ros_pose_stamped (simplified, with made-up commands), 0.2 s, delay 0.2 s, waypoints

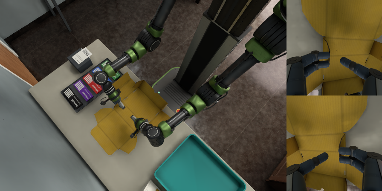R 593 -132 871, 1 24 -97, -1 -97 -24, 22, tips 0 -22 130, 12 18 129, -12 18 129. L 594 45 871, 0 -23 -97, -1 -97 23, 22, tips 0 22 129, 12 -18 129, -12 -17 129. Base. Camera 712 186 1943, -24 -23 -94, -72 69 2
right_pose: {position: {x: 0.5933, y: -0.1318, z: 0.8709}, orientation: {x: -0.993, y: 0.003, z: -0.002, w: 0.120}}
right_gripper: {position: 0.0225}
right_thumb: {thumb_x: 0.0000, thumb_y: -0.0220, thumb_z: 0.1296}
right_index: {index_x: 0.0115, index_y: 0.0176, index_z: 0.1286}
right_middle: {middle_x: -0.0115, middle_y: 0.0175, middle_z: 0.1285}
left_pose: {position: {x: 0.5937, y: 0.0446, z: 0.8708}, orientation: {x: 0.993, y: -0.005, z: -0.001, w: 0.117}}
left_gripper: {position: 0.0224}
left_thumb: {thumb_x: 0.0000, thumb_y: 0.0218, thumb_z: 0.1294}
left_index: {index_x: 0.0115, index_y: -0.0178, index_z: 0.1287}
left_middle: {middle_x: -0.0115, middle_y: -0.0174, middle_z: 0.1287}
base: {forward: 0.0000, left: 0.0000, turn_left: 0.000}

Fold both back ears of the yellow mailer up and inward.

right_pose: {position: {x: 0.5931, y: -0.0899, z: 0.8485}, orientation: {x: -0.959, y: 0.003, z: 0.000, w: 0.282}}
right_gripper: {position: 0.0259}
right_thumb: {thumb_x: 0.0000, thumb_y: -0.0222, thumb_z: 0.1297}
right_index: {index_x: 0.0115, index_y: 0.0205, index_z: 0.1317}
right_middle: {middle_x: -0.0115, middle_y: 0.0203, middle_z: 0.1317}
left_pose: {position: {x: 0.5927, y: 0.0035, z: 0.8488}, orientation: {x: 0.960, y: -0.006, z: -0.001, w: 0.282}}
left_gripper: {position: 0.0259}
left_thumb: {thumb_x: 0.0000, thumb_y: 0.0220, thumb_z: 0.1295}
left_index: {index_x: 0.0115, index_y: -0.0209, index_z: 0.1309}
left_middle: {middle_x: -0.0115, middle_y: -0.0216, middle_z: 0.1315}
base: {forward: -0.0001, left: -0.0001, turn_left: 0.000}
